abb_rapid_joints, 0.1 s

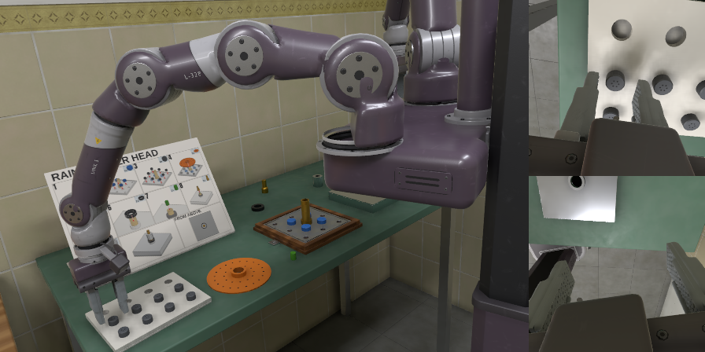R joints 56 13 24 102 1 41 -57, 263 -490 316, 1 0 -100, 0 -100 0, 94. L joints 29 76 9 64 0 32 -44, 485 424 42, -1 0 -100, -25 -97 0, 36. Torso joints 855. Base. Camera -211 756 510, 61 -73 -31, -79 -61 -10
T_ROB_R: MoveAbsJ [56.5,12.7,23.8,102.2,0.6,41.2,-56.9], vmax, fine, tool0;
T_ROB_R: g_MoveTo 94.0;
T_ROB_L: MoveAbsJ [29.1,75.7,9.0,63.7,0.0,32.0,-43.7], vmax, fine, tool0;
T_ROB_L: g_MoveTo 36.0;
Set_torso [855.3];
Set_base [0.0,0.0,0.0];

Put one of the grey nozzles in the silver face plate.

T_ROB_L: MoveAbsJ [29.2,77.0,8.8,62.5,0.0,32.0,-43.7], vmax, fine, tool0;
T_ROB_L: g_MoveTo 36.5;
Set_base [-0.1,0.1,0.0];
